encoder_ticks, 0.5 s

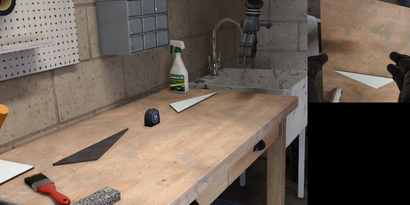R joints -17 119 8 100 -68 24 21, 653 -700 210, 10 1 -100, -3 100 1, 136, tips 0 -80 177, 15 78 178, -15 78 178. Torso joints 672. Camera 147 1178 494, 45 -86 -24, -89 -46 -6
1853,3407,2139,3183,1277,2319,2286,136,0,-80,177,15,78,178,-15,78,178,672

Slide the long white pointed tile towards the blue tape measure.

2027,3270,2063,3269,1317,2195,2251,124,0,-77,177,15,70,179,-15,70,179,672
